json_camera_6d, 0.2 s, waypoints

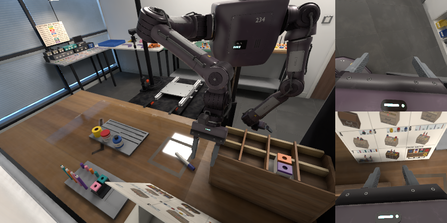R 119 160 520, -18 97 13, -87 -22 44, 56. L 703 132 1138, 75 44 50, 50 13 -86, 110. Base. Camera 1576, -10 -80 -60
{"right": {"position": [0.119, 0.160, 0.520], "rotation": [-0.460, 0.034, -0.887, -0.869, -0.221, 0.442], "gripper": 0.056}, "left": {"position": [0.703, 0.132, 1.138], "rotation": [0.440, -0.890, 0.119, 0.497, 0.131, -0.858], "gripper": 0.110}, "base": [0.000, 0.000, 0.000]}

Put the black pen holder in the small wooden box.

{"right": {"position": [0.070, 0.173, 0.533], "rotation": [-0.469, 0.089, -0.879, -0.870, -0.218, 0.442], "gripper": 0.056}, "left": {"position": [0.704, 0.132, 1.138], "rotation": [0.440, -0.889, 0.129, 0.507, 0.128, -0.852], "gripper": 0.110}, "base": [0.000, 0.000, 0.000]}
